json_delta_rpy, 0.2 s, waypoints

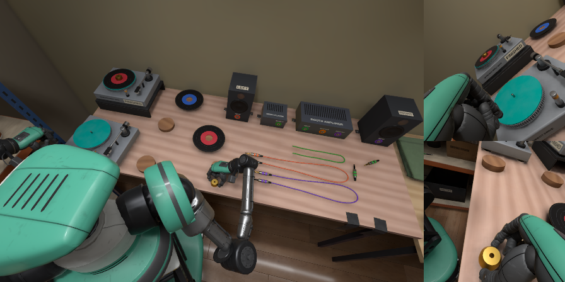R 130 -402 15, -17 29 -94, 87 50 0, 23, tips 16 19 125, 15 71 126, 6 43 74, -10 40 66, -22 39 60. L 526 152 195, 23 -25 -94, -61 72 -34, 0, tips 21 -44 80, 18 -48 124, 6 -44 75, -10 -40 66, -22 -39 60. Base. Camera -183 -217 913, 49 -26 -84, -46 -89 1

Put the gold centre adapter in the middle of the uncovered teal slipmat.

{"right": {"position": {"x": 0.2, "y": 0.1, "z": -0.6}, "rotation": {"roll": 0.1, "pitch": -0.1, "yaw": 0.0}, "grip": 0.07, "thumb": {"thumb_x": 0.0, "thumb_y": 4.1, "thumb_z": 0.0}, "index": {"index_x": 0.0, "index_y": -3.4, "index_z": 0.0}, "middle": {"middle_x": 0.5, "middle_y": 0.2, "middle_z": -0.2}, "ring": {"ring_x": 0.0, "ring_y": -0.1, "ring_z": 0.0}, "little": {"little_x": 0.6, "little_y": 0.1, "little_z": -0.5}}, "left": {"position": {"x": 0.1, "y": -0.1, "z": 0.0}, "thumb": {"thumb_x": 0.0, "thumb_y": -0.1, "thumb_z": 0.0}, "index": {"index_x": -0.4, "index_y": -0.4, "index_z": -0.2}, "middle": {"middle_x": 0.0, "middle_y": 0.2, "middle_z": 0.2}, "ring": {"ring_x": 0.0, "ring_y": 0.0, "ring_z": -0.1}, "little": {"little_x": 0.1, "little_y": 0.0, "little_z": -0.1}}}
